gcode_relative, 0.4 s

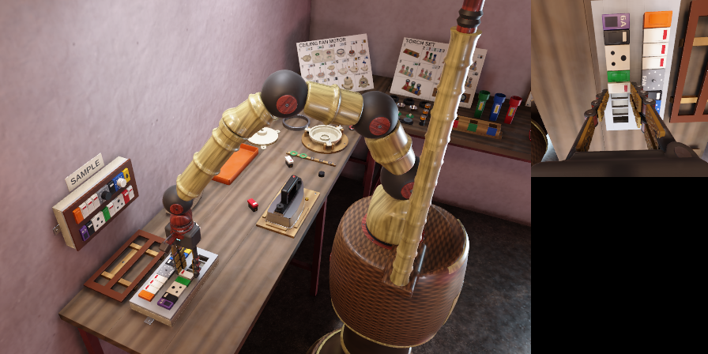R 570 303 70, 1 0 -100, 100 0 1, 43. Base. Camera -47 1026 1122, 35 -72 -61, -90 -44 0

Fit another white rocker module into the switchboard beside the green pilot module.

G91 G1 X0.1 Y0.5 Z-13.4 A0.1 B-0.1 C0.0 S33.4
